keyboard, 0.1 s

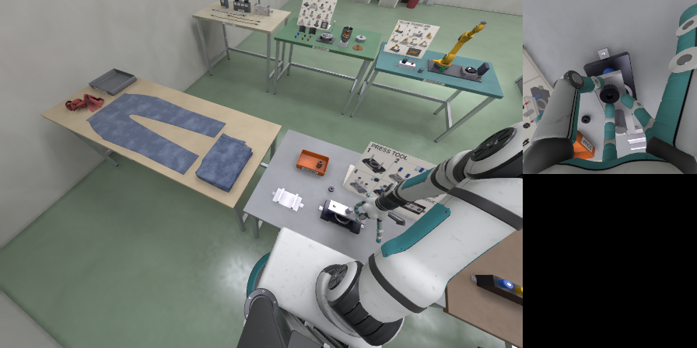R 492 824 256, 0 100 -1, -99 0 12, 38, tips 0 -27 146, 112 -36 129, 16 22 147, -16 22 147, -111 -36 131. Base. Camera 1791, 0 86 51, 100 0 0

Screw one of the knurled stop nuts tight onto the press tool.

> q10 x3 thumb 0 1 1 middle -2 -2 0 ring 2 -2 0 little 1 0 0
